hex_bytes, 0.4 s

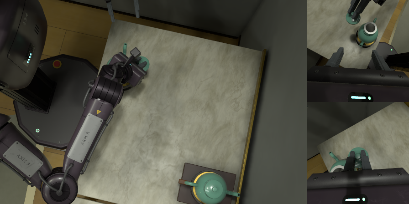R -37 1197 377, 41 78 48, 77 0 -64, 15. L -89 1144 522, 11 81 -58, -98 0 -18, 72. Base. Camera 1393, 0 98 20, 100 -1 0

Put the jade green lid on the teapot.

68B52A68B8038037F5EA6800800800800800800590800800800
